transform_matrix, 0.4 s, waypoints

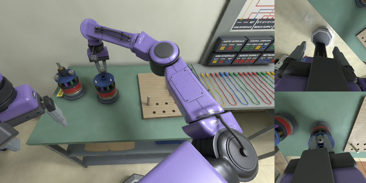R 659 -184 174, 0 0 -100, -32 -95 0, 24. L 349 85 306, 0 0 -100, 0 -100 0, 94. Base. Head -34 49. Camera 115 -43 591, 55 -37 -75, -57 -83 0
right matrix: 0.946 -0.323 0.003 0.659 -0.323 -0.946 0.000 -0.184 0.002 -0.001 -1.000 0.174; gripper: 0.024
left matrix: 1.000 0.001 0.000 0.349 0.001 -1.000 -0.001 0.085 0.000 0.001 -1.000 0.306; gripper: 0.094
base: 0.000 0.000 0.000
head: -0.600 0.848

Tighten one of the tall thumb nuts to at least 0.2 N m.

right matrix: 0.967 -0.254 0.005 0.659 -0.254 -0.967 0.004 -0.185 0.004 -0.005 -1.000 0.175; gripper: 0.013
left matrix: 1.000 0.001 0.001 0.349 0.001 -1.000 0.000 0.085 0.001 0.000 -1.000 0.306
